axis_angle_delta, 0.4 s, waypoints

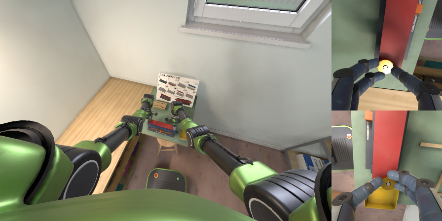R 527 -14 102, 0 -1 -100, 100 3 0, 13, tips 0 -16 142, 12 9 144, -12 19 146. L 568 223 103, -1 0 -100, -100 10 1, 13, tips 0 16 144, 12 -20 147, -12 -9 144. Base. Head 7 57. Camera 106 14 1016, 54 6 -84, 12 -99 0

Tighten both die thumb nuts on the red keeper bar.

right position: 0.2 -0.4 0.7; rotation: 0.58 -0.81 -0.04 2.1; gripper: 2.3; thumb: 0.0 -0.6 0.1; index: 0.0 0.6 0.1; middle: 0.0 0.6 0.0
left position: 0.1 -0.5 0.6; rotation: -0.04 -0.97 -0.24 2.9; gripper: 2.3; thumb: 0.0 0.6 0.0; index: 0.0 -0.6 0.0; middle: 0.0 -0.6 0.0
base: 0.0 0.0 0.0
